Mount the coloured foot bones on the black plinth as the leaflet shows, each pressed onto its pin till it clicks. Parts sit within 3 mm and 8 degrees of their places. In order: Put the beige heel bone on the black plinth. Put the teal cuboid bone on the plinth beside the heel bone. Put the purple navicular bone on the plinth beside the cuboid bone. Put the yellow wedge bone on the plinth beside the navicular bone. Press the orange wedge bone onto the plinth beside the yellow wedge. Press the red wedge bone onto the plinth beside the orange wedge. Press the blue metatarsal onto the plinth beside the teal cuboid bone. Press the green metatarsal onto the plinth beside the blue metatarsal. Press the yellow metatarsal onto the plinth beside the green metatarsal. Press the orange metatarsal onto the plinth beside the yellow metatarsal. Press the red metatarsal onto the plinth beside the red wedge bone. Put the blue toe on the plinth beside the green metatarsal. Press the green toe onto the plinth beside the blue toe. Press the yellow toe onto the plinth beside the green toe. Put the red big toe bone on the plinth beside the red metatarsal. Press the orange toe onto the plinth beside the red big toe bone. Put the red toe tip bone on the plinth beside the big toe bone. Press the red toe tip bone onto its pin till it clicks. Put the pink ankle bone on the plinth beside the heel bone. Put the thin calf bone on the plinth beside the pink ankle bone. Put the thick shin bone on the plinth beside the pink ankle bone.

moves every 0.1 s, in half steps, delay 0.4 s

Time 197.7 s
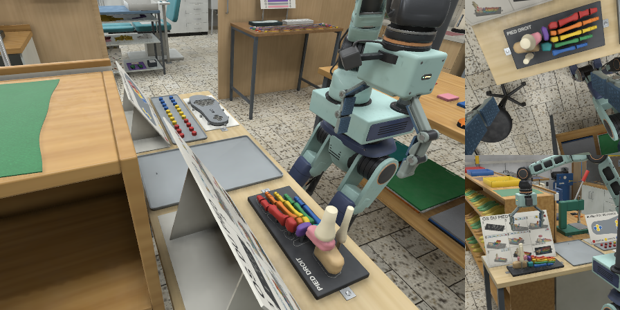C533 R559574357500600501462499593138e580481438

hold
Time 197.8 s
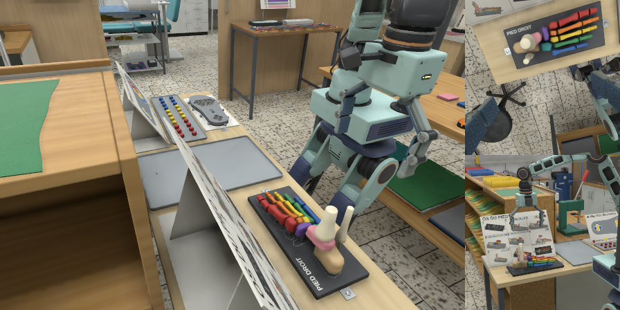C533 R559574357500600501462499593138e580481438

done
